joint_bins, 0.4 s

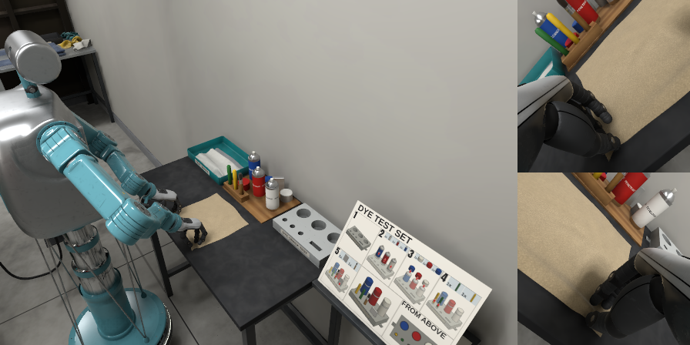R joints 28 72 -82 119 -7 -50 93, 321 -329 16, 2 -4 -100, 100 -4 2, 12, tips 15 32 124, 22 56 127, 4 62 125. L joints 39 -10 -93 78 -1 -87 89, 326 -129 16, 1 3 -100, -100 5 -1, 10, tips 15 -37 126, 21 -72 125, 4 -52 126. Torso joints 438. Base. Camera -68 -1323 1038, 47 67 -57, 80 -60 -4

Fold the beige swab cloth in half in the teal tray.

128 128 128 128 128 128 128 0 128 132 128 128 130 128 128 128 128 128 128 128 128 128 128 128 0 130 116 122 128 137 126 129 133 126 128 128 128 128
